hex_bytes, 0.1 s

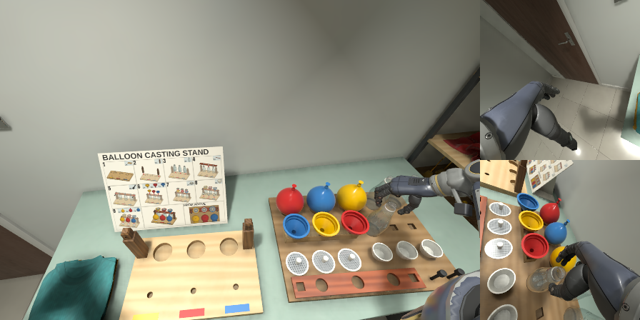R 483 580 378, 0 100 0, -81 0 59, 46, tips 15 16 124, 24 77 125, 6 77 125, -10 40 66, -22 39 59. L -693 302 -44, 0 100 0, 87 0 -49, 96, tips 15 12 123, 21 -106 124, 4 -106 125, -13 -107 122, -28 -104 102. Base. Camera 1547, 0 70 71, 100 0 0

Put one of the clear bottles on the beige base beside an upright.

8008008008008008009DF8008008008008008008007F3800800800800800800800800800800800800800000800800800800800800800800800800800800800800800800800800
